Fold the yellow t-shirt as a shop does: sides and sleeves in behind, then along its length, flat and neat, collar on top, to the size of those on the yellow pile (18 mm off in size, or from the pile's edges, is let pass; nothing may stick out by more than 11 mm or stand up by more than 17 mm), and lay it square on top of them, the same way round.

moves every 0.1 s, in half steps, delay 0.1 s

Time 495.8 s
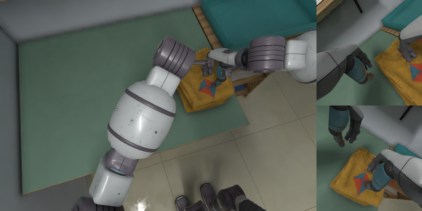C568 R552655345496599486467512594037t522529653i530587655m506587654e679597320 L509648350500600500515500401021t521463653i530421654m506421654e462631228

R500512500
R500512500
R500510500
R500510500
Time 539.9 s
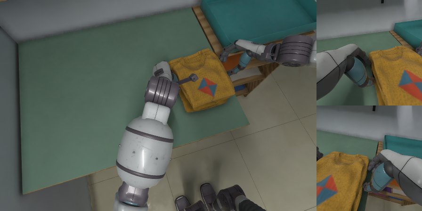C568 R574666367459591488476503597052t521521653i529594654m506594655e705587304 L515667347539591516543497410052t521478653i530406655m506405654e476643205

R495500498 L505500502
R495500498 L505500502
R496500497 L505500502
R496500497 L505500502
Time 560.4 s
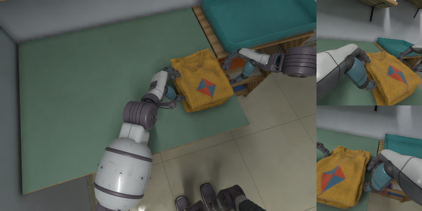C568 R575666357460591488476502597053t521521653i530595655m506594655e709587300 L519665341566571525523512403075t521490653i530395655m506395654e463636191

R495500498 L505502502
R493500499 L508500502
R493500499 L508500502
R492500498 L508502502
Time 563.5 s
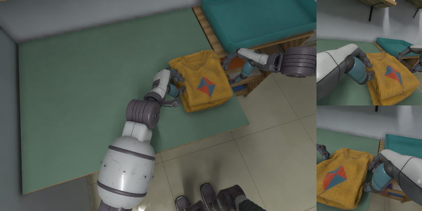C568 R574665357460591488476502597053t521521653i530595655m506594655e708587300 L522664341566571524523512403020t523457650i529421652m506413653e465637192

R508502502 L491494496t499508502m499500501
R509502504 L488492495t499504501m500501501
R512500505 L486490496t499507501i500495501m500498501
R509500504 L486492496t500509501i500492501m500495501
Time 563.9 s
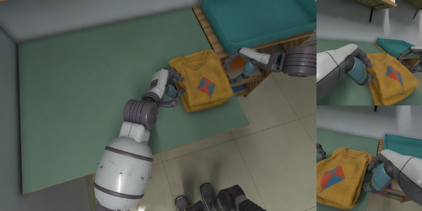C568 R576665357460591488476502597053t521521653i530595655m506594655e709586300 L520662340566571524523512403029t522466652i530418654m506415654e463636191

R506500503 L492496498t500511501i500489500m500491500
Lt500509500m500492500
R500500500 Lt500505500
hold
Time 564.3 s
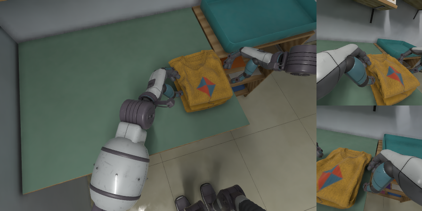C568 R578665358460591488476502597053t521521653i530595655m506594655e710585299 L518661340566571524523512403049t521476653i530407655m506407654e461635190

R500500500 L500500500
R501498502 L498500501498498501500
R503496505 L497500504497496504500
R504496507 L497500504494496506500
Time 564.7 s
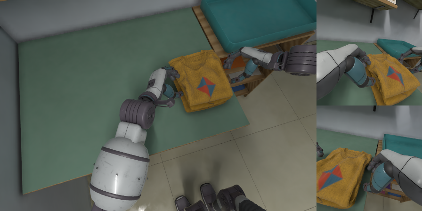C568 R578665358460591488476502597053t522521653i530595655m506594655e710585299 L517661340566571524524511403053t521479653i530406654m506405655e462636190

R503496510 L496500505493494508500
R504494512 L495500507491494509500
R505494513 L495502507490492510500
R503494514 L491500509490490512500
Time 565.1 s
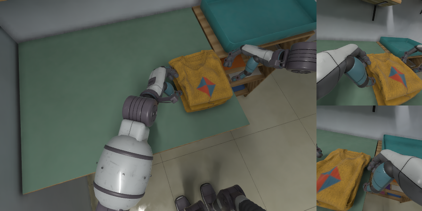C568 R579664360460591488476502597053t522521653i530595655m506594655e711584300 L516661342560576523527507404053t521479653i530406654m506405655e465638193

R500494513 L491500509490490512500
R498494513 L491500509490490512500
R496496514 L493500508489490513500
R497496515 L493500508489492513500
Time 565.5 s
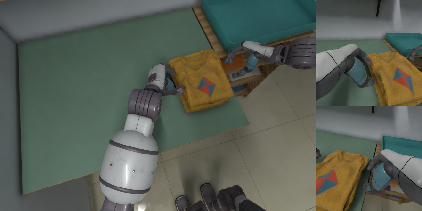C568 R579662363460591488476502597053t522521653i530595655m506594655e710583301 L514662343553582522533503406053t521479653i530406654m506405655e468639196

R497496515 L491500509490492512500
R496498514 L493502508491492509500
R497498511 L495502507491492509500
R497496511 L495500507493494508500
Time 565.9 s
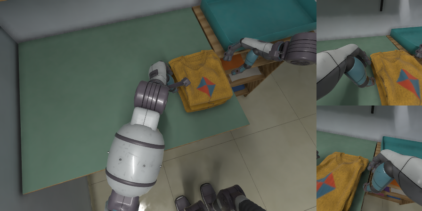C568 R578662367460591488476503597053t522521653i530595655m506594655e709584303 L512662345544588518540499408053t521479653i530406654m506405655e472641202

R496498509 L496498505495496507500
L497500504496496505500
R499500503
hold
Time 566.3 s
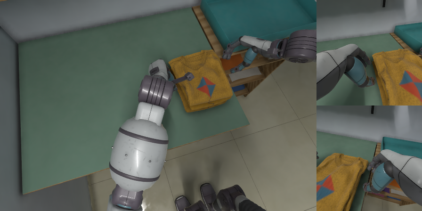C568 R577661368460591488476502597053t522521653i530595655m506594655e708584303 L511662346540590516543497410053t521479653i530406654m506405655e473641204

hold
Lt500498500m500501500
L504496500499502503500t500494500i500503500m500504500
L507490501t500494500i500505500m500505500
L510484502502502504500t500495500m500505500
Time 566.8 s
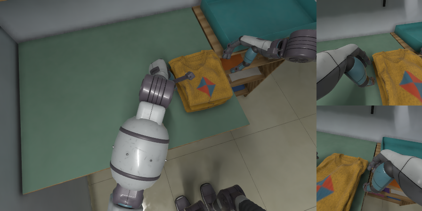C568 R577661368460591488476502597053t522521653i530595655m506594655e708584303 L511662346539591516543497410050t521477653i530406654m506406655e473641205

L512482501502502504500i500504500m500504500
L515480499502502504500t500495499m500502499
L517480498500504504500t500500499i500501500m500501500
L519482497501504506500t500499500i500501500m500501500
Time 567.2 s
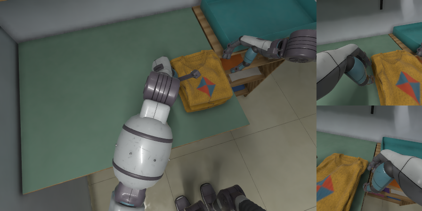C568 R577661368460591488476502597053t522521653i530595655m506594655e708584303 L514658346537592517542500409039t521471653i530412654m506412654e473641206

L519482497503504505500t500495499i500504499m500503499
L522486495500504504500t500501500i500501500m500501500
L524490494501504506500
L527492490501504506500t500503501m500499501
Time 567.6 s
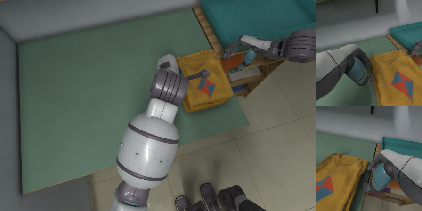C568 R577661368460591488476502597053t522521653i530595655m506594655e708584303 L519654345533593516539502408034t521469652i530414654m506414654e474642208

L531494486501502506500
L535494481501502506500
L539496475501504506500
L538496473501504506500
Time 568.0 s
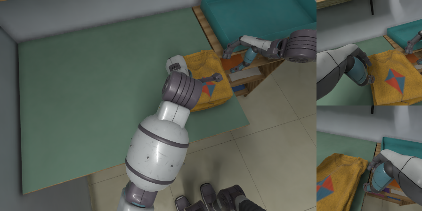C568 R577661368460591488476502597053t522521653i530595655m506594655e708584303 L524653342529594517537505407037t521471653i530413654m506413655e477643208

L532498476501502506500
L526500481501502506500
L520502487501502506500
L513510491e500500496
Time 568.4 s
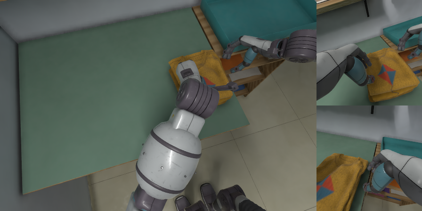C568 R577661368460591488476502597053t522521653i530595655m506594655e708584303 L531652337525595517535508407037t521471653i530413654m506413655e480644205

L508520494
L504522498
L502518499
L500514500
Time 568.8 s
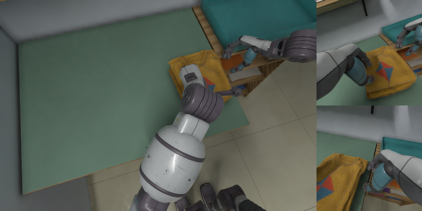C568 R577661368460591488476502597053t522521653i530595655m506594655e708584303 L533656335523596517534508406037t521471653i530413654m506413655e480645204

L500514500
L500514500
L500514500
L500510500
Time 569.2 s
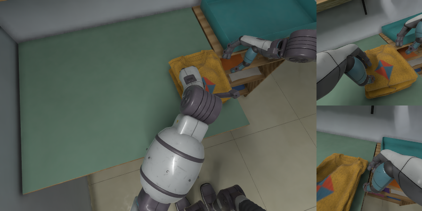C568 R577661368460591488476502597053t522521653i530595655m506594655e708584303 L533659335523596517534508406037t521471653i530413654m506413655e481645202

L500508500
L500508500
L500508500
L500506500
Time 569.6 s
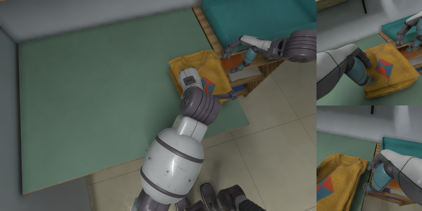C568 R577661368460591488476502597053t522521653i530595655m506594655e708584303 L533661336523596517534508406037t521471653i530413654m506413655e481645201

L500506500
L500506500t500501500
hold
L500504500
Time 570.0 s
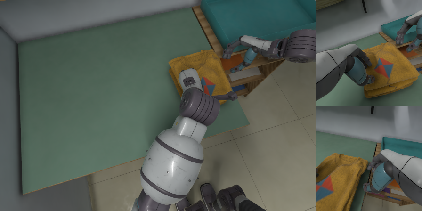C568 R577661368460591488476502597053t522521653i530595655m506594655e708584303 L533662335523596517534509406037t521471653i530413654m506413655e481645201

hold
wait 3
L502502499m500499500
L503502496
hold
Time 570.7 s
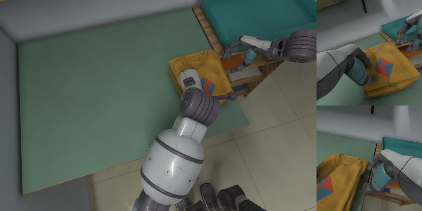C568 R577661368460591488476502597053t522521653i530595655m506594655e708584303 L533662335523596517534509406038t521471653i530413654m506412654e481645201

L502502495
L502502495
L502502495m500501499
L502502495
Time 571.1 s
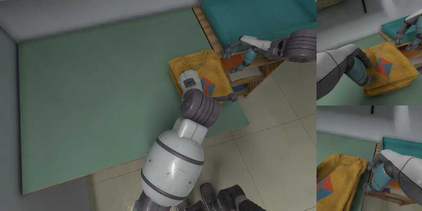C568 R577661368460591488476502597053t522521653i530595655m506594655e708584303 L534662334523596517534509406038t522471653i530413654m506411655e481645200

L502502495t500502501m500502500
L502502495
L502502495
L502502495t499502500
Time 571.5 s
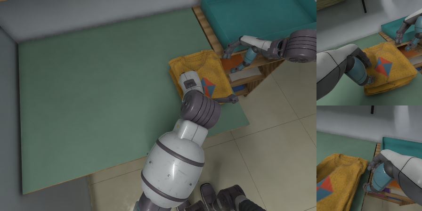C568 R577661368460591488476502597053t522521653i530595655m506594655e708584303 L534662334523596517534509406037t522471654i530413654m506412654e481645199

hold
L501502497
L501502497
Lm500502500
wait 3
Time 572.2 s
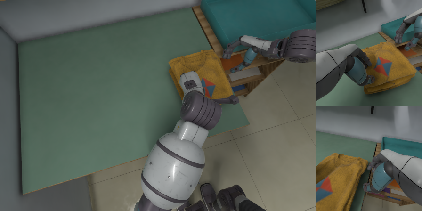C568 R577661368460591488476502597053t522521653i530595655m506594655e708584303 L534662333523596517534509406037t521471653i530413654m506413655e481645199

hold
hold
hold
Lm499500500
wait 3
L499500498t500502500
Lm501500500
L501500497
L501500497
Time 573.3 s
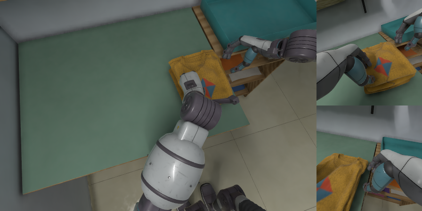C568 R577661368460591488476502597053t522521653i530595655m506594655e708584303 L534662333523596517534509406038t521472653i530413654m506413655e481645198

L499500498
L499500498
L499500498
L496500497
L496500497
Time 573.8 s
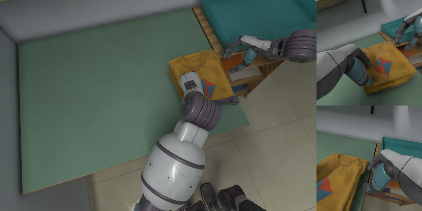C568 R577661368460591488476502597053t522521653i530595655m506594655e708584303 L534662332523596517534509406039t521472653i530413654m506413655e481645198

L496502497t499500499
L495502498
L495500498t499500500m499501499
L496500497t499502500
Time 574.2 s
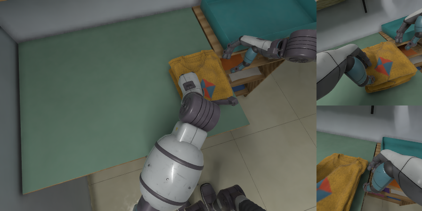C568 R577661368460591488476502597053t522521653i530595655m506594655e708584303 L533662332523596517534509406038t521472653i530413654m506413654e480645197

L496500497t500498500i500501500m500501500
Lt501494499i500504499m500502500
L497500499t501493499
Lt500496500m500502500
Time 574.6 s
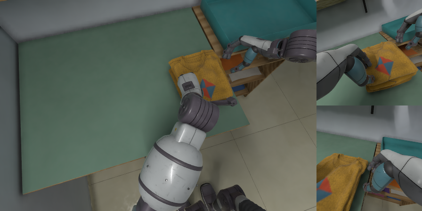C568 R577661368460591488476502597053t522521653i530595655m506594655e708584303 L532662331523596517534508406031t522467652i530417654m505415654e480645197

Lt500500501
Li500500501
Lt499502500
Lm500501500
L500498500
hold
L500496500m500501500
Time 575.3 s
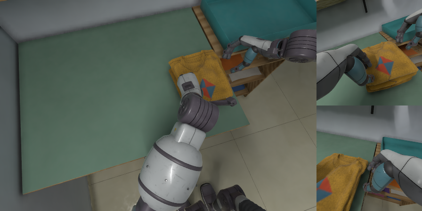C568 R577661368460591488476502597053t522521653i530595655m506594655e708584303 L532662331523596517534509406031t522468653i530417654m506416654e480645197

L500494500
L500492500
L500492500
L501490502t500501501
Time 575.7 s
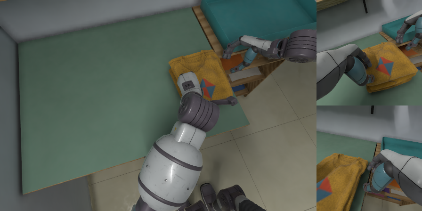C568 R577661368460591488476502597053t522521653i530595655m506594655e708584303 L532660331523596517534508406031t521468653i530417654m506417654e480645197

L499484503
L496480502i500498500m500498500
L494478501t500502500i500496500m500496500e487494514
L493480504
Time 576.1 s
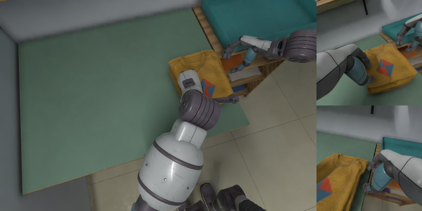C568 R577661368460591488476502597053t522521653i530595655m506594655e708584303 L532657332523596517534509406032t521470653i530417654m506416654e480645199

L490486507499500498500
L486494512498498496500
L478498518499498494500
L472500524500498491500
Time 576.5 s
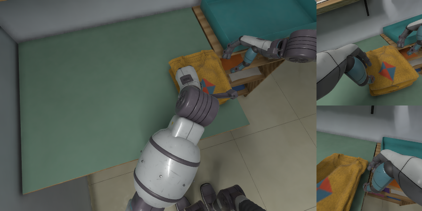C568 R577661368460591488476502597053t522521653i530595655m506594655e708584303 L529654333524596517535508407038t521471653i530413654m506413654e477644201

L464504530498496492500
L462504534498496492500
L462504534500496491500
L465506528501496493500
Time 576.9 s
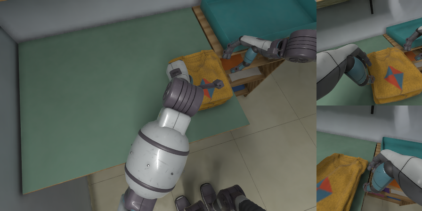C568 R577661368460591488476502597053t522521653i530595655m506594655e708584303 L522654340531594516538504407038t521471653i530413654m506413654e474642205

L468506521499496494500
L474506516499496494500
L478510514500496496500
L481514510498496496500
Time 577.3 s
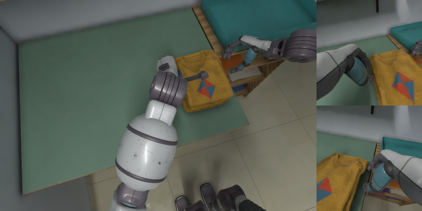C568 R577661368460591488476502597053t522521653i530595655m506594655e708584303 L516656345535592516540501409038t521471653i530413654m506413654e473641207

L482516509498496496500
L484518508500498496500
L487518505500498496500
L488516504498498496500
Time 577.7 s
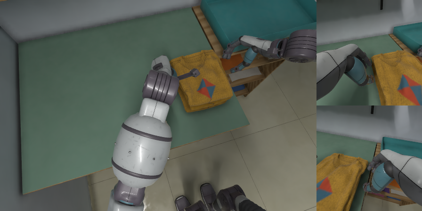C568 R577661368460591488476502597053t522521653i530595655m506594655e708584303 L512659347538591516542499409038t521471653i530413654m506413654e473641207

L490514503499498498500
L492512502499498498500
hold
hold
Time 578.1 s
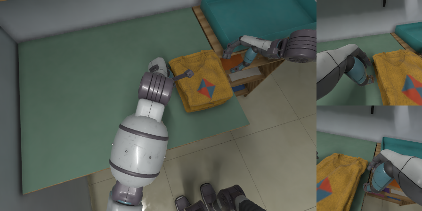C568 R577661368460591488476502597053t522521653i530595655m506594655e708584303 L510662348539591516543497410038t521471653i530413654m506413654e473641206

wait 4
L501500502
hold
hold
R499496503502496499500i500499500m500499500 L501496502501502502500
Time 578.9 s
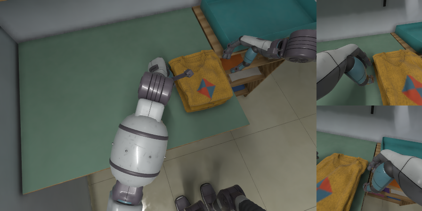C568 R577661368460591488476502597053t522521653i530595655m506594655e708584303 L510662348539591516543497410038t521471653i530413654m506413654e473641206

R497492506505494497500t500504500i500496500m500495500 L500492504501506506500
R496490509506492494500t500505500i500495500 L499490507502508508500
R493492508508490494500i500495500m500495500 L498492508500508509500
R491490509508490494500t500504500i500496500m500497500 L498490510501508511500
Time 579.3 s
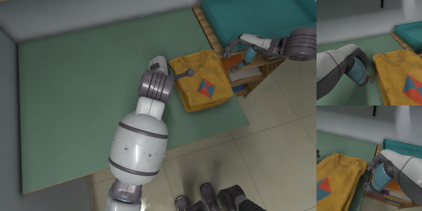C568 R577660370463592489472500596045t522525653i530591655m506590655e707583305 L510661349536592515540500408038t521471653i530413654m506413654e471640209

R492488511510488493500t500499500i500499500m500499500 L501488511502510512500
R492488511510486493500t500504499i500497499m500498499 L504488512502512512500
R490488512511486492500t499500500i500499500m500499500 L501488515502512512500
R490488515511486492500t500501500 L501490515502512512500e480484522
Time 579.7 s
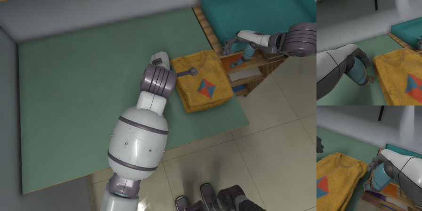C568 R575657372469595493462495593039t522527653i530587654m506587654e705582307 L510658351528595514532504405038t521471653i530413654m506413654e468638213

R489492513510486490500t500505500i500497500m500498500 L503492514503512514500
R489494513512484489500t500501500i500499500m500501500 L503494514503514514500
R488498511512482489500t500501500i500499500m500500499 L503500514501514515500
R485496515512482489500i500502500m500501500 L503498519500514513500
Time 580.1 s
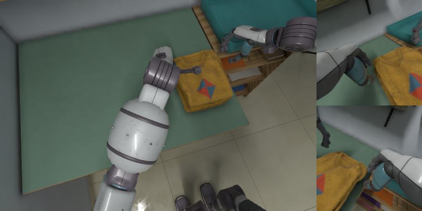C568 R573656375476597498453491588035t522530653i530586654m506586654e703582310 L510657354520597513523509403038t521471653i530413654m506413654e465636217

R483498516510482490500 L507498521499514514500
R482500517510480490500i500501500e479490525 L509500525499514514500
R479502516510480488500 L510502524499514514500
R479500516511480487500 L512502523500514513500
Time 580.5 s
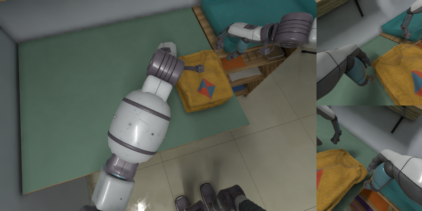C568 R570656379485599504438488578037t521529653i530587654m506587654e698580316 L511657359509599511510510401038t521471653i530413654m506413654e463632226

R482502512511480487500 L510502522500514513500
R484502508510478488500 L509502518499514514500
R488502507510480488500 L508502514500512513500
R493506504507488492500 L506508506500508509500
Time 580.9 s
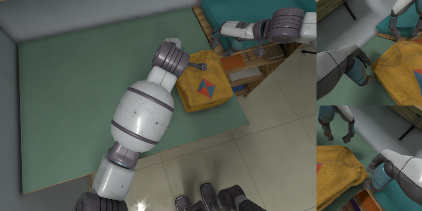C568 R566656382494599510426489566037t521529653i530587654m506587654e693579320 L513657364499599510499510401038t521471653i530413654m506413654e463630232

R496510500504494498500 L502510504
R497512499 L501510502
R500514500 L502512499
R500514500 L502514499
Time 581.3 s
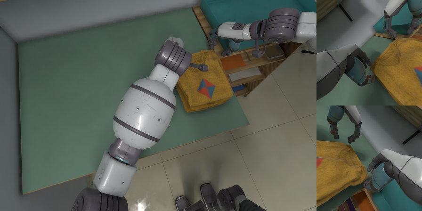C568 R565659382496599513423489562037t521529653i530587654m506587654e693580320 L513660364497599510496510401038t521471653i530413654m506413654e463630232

R500512500 L500512500
R500510500 L498510501
R500510500 L500510500
R500510500 L500510500
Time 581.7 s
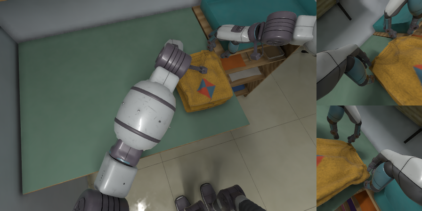C568 R566661382496599513423489562037t521529653i530587654m506587654e692581320 L513662364497599510496510401038t521471653i530413654m506413654e464631231

R500508500 L500508500
R500506500 L500506500
R500506500 L500506500
R500508500 L500508500
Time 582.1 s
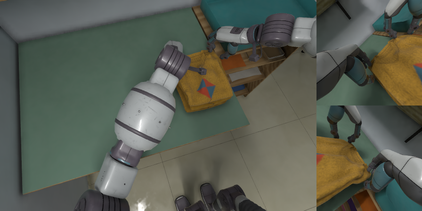C568 R565663382496599513423489562037t521529653i530587654m506587654e692582320 L513664364497599510496510401038t521471653i530413654m506413654e464631231

R500506500 L500506500
R500504500 L502504499
R500504500 L500504500
hold
